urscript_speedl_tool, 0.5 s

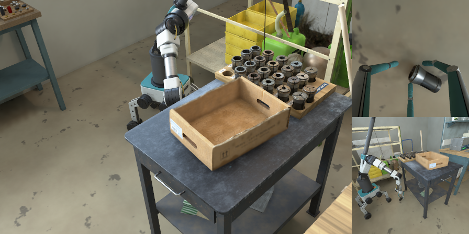R 55 1735 1650, 8 100 -1, -97 9 21, 78, tips 0 -46 200, 40 23 200, -39 23 199. Base. Camera 1771, -5 62 78, 100 8 0

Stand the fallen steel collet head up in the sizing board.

speedl(in_tool([0.000, 0.000, 0.000, 0.00, 0.00, 0.00]), a=5)
rq_move(172)
set_thumb([0.000, 0.027, 0.001])
set_index([-0.024, -0.013, 0.000])
set_middle([0.020, -0.012, 0.000])
set_base([0.000, 0.000, 0.000])
